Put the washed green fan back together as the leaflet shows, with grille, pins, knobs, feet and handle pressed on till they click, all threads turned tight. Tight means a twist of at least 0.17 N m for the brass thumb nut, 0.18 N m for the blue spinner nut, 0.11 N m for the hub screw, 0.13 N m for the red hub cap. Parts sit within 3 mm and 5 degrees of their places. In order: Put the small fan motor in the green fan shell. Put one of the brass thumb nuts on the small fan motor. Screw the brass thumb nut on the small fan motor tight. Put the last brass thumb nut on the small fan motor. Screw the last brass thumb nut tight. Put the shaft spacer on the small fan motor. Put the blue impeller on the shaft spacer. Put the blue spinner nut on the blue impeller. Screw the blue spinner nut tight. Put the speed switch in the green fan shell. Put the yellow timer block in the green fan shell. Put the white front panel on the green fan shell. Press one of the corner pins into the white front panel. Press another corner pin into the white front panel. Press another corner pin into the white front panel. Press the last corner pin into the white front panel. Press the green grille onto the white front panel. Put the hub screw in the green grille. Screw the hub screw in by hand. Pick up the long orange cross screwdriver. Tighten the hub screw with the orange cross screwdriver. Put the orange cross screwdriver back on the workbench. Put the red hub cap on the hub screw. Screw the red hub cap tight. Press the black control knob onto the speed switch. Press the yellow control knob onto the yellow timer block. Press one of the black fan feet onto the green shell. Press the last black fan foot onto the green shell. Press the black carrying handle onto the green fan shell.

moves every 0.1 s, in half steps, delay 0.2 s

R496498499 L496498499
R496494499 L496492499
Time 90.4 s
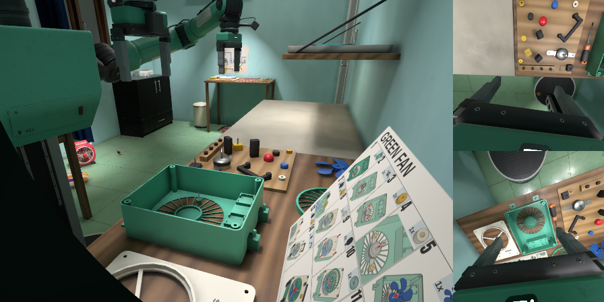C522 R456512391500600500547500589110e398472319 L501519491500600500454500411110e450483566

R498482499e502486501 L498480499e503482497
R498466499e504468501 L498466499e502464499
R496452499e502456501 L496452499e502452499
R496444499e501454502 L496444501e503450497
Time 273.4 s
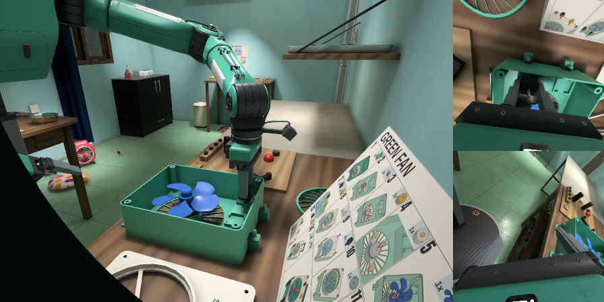C522 R401573377528557578578439517110e296560352 L510579380500600500467500406035e482494464

L500504500
hold
L499500502
hold
hold
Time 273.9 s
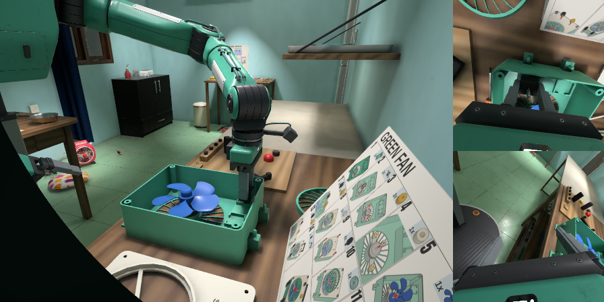C522 R401573377528557578578439517110e296560352 L510580380500600501467501406035e482495463

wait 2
L498498501
hold
L498500501
L498500499
L498502499
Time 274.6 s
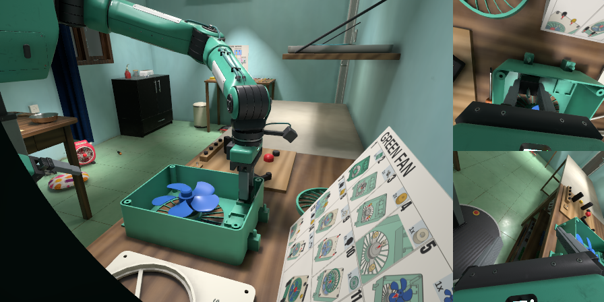C522 R401573377528557578577439517110e296560352 L510580380500600501467501406035e482495463

L498502499
L498504499
L498506499
L498506499
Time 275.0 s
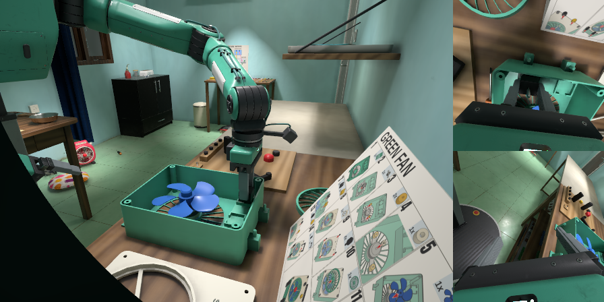C522 R401573377528557578577439517110e296560352 L510581380500600501467501406035e482495463

L498506499e500500494
L498508499e500498492
L498506499
hold
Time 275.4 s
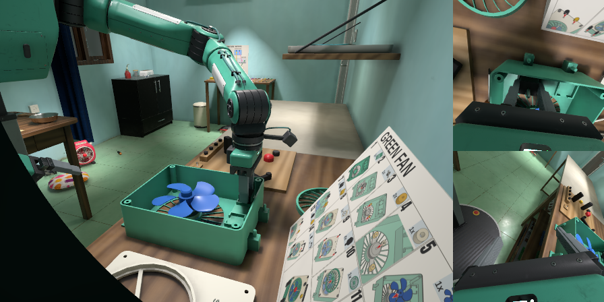C522 R401573377528557578577439517110e296560352 L510583380500600501467501406035e482495462

hold
L498498501502500501510
hold
hold
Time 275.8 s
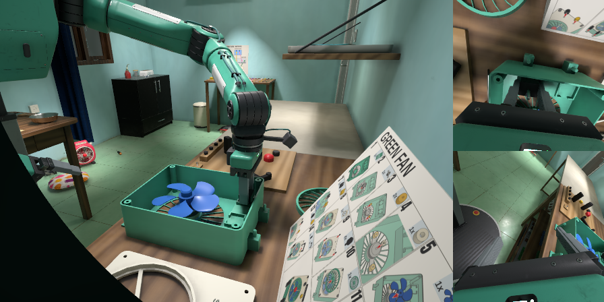C522 R401573377528557578577439517110e296560352 L510583380500600501467501406044e482495462

hold
L496496499
L496478499
L498454501
L500426508
L498412522
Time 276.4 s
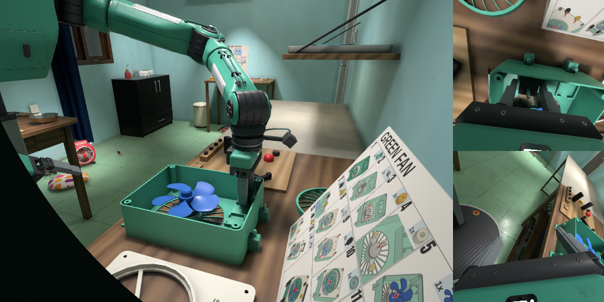C522 R401573377528557578578439517110e296560352 L510579380500600501467501406045e483493463

L498428555
L497458588e492470583
L498486607e484478593
L498502609e475488593
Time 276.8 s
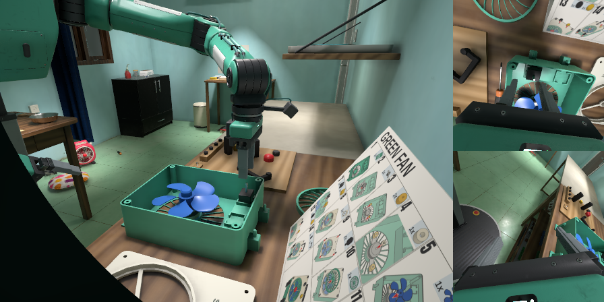C522 R401573377528556578577439517110e296560352 L510565388500600501467501406045e482486476

L495508611e470492591
L496508609e469484587
L498506609
L497506611
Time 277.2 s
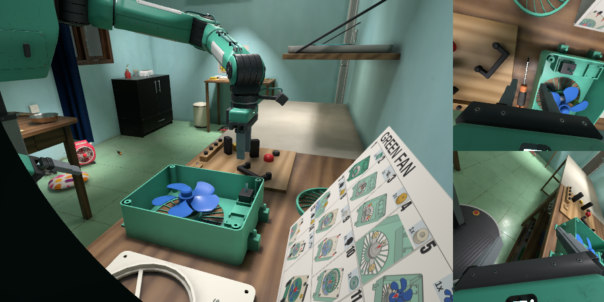C522 R401573377528557578578439517110e296560352 L510566412500600501467501406045e476483496

L497506611500506500500
L495508611500516500500
L496506609500536500500
L496506609500554500500
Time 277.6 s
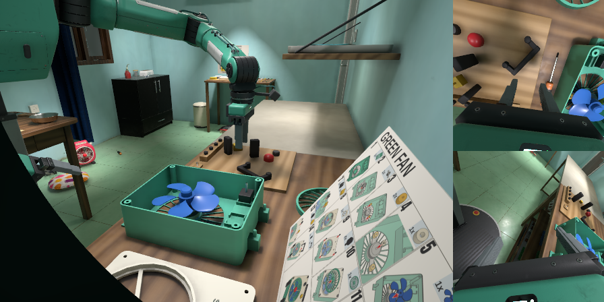C522 R401573377528557578578439517110e296560352 L509568438500600501462501407045e467480513

L497508611500562500500
L497508611501562498500
L498506609501562498500
L498506609500562500500
